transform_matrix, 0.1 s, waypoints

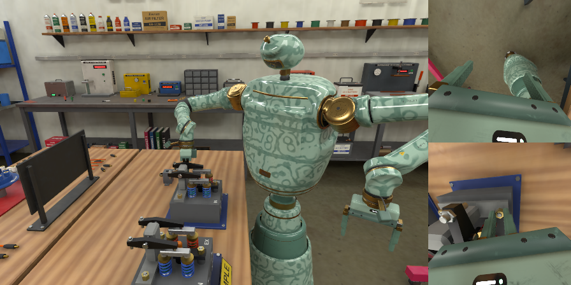R 369 -260 130, 14 13 -98, -60 -78 -19, 17. L 222 430 136, 0 0 -100, 30 -95 1, 110. Base. Camera 946 608 661, -61 -71 -35, -76 65 -1
right matrix: 0.786 -0.603 0.135 0.369 -0.618 -0.775 0.131 -0.260 0.026 -0.187 -0.982 0.130; gripper: 0.017
left matrix: 0.955 0.297 0.003 0.222 0.297 -0.955 -0.005 0.430 0.001 0.005 -1.000 0.136; gripper: 0.110
base: 0.000 0.000 0.000

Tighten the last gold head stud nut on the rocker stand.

right matrix: -0.001 -0.990 0.139 0.369 -0.990 0.021 0.143 -0.259 -0.144 -0.138 -0.980 0.129; gripper: 0.010
left matrix: 0.959 0.283 0.005 0.223 0.283 -0.959 -0.001 0.431 0.004 0.002 -1.000 0.136
base: 0.000 0.000 0.001
